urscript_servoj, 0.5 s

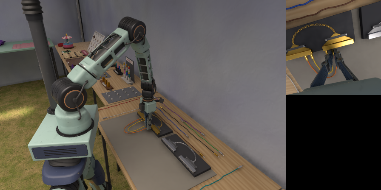R joints -33 52 12 109 -26 22 42, 358 304 42, 0 -1 -100, 39 -92 1, 8. Torso joints 445. Base. Camera 254 -689 791, 7 88 -47, 100 -8 -1
servoj([-0.5807, 0.9062, 0.2037, 1.9049, -0.4508, 0.3895, 0.7305])
rq_move(240)
set_torso([0.445])
set_base([0.000, 0.000, 0.0000])

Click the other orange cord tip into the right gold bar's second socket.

servoj([-0.5825, 0.9032, 0.1971, 1.9032, -0.4545, 0.3729, 0.7303])
rq_move(255)
